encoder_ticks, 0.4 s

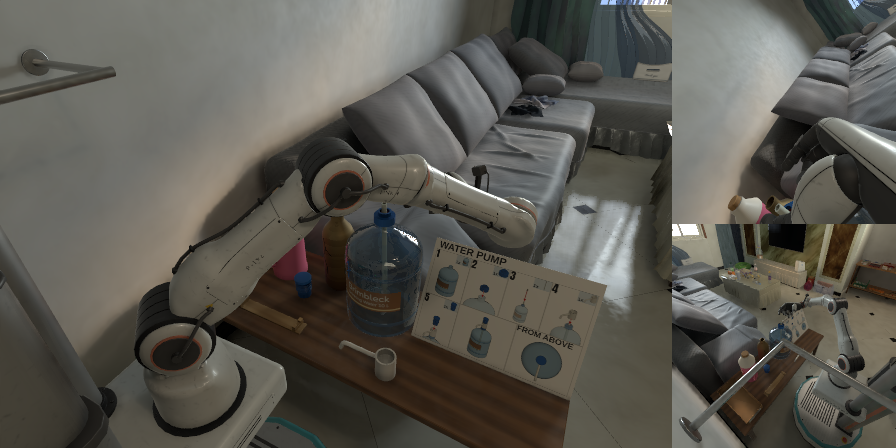R joints 43 47 74 38 113 -77, 654 -179 922, -9 97 -23, 100 9 -2, 45, tips 22 21 176, 22 112 178, 9 62 105, -14 57 94, -30 55 84. Torso joints 342. Camera -211 -470 1415, 73 42 -54, 47 -88 -5
2532,2578,2895,2481,3334,1174,45,22,21,176,22,112,178,9,62,105,-14,57,94,-30,55,84,342

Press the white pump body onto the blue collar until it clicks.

2532,2578,2894,2481,3334,1174,120,22,-12,177,29,144,179,8,139,179,-14,57,93,-30,55,84,342
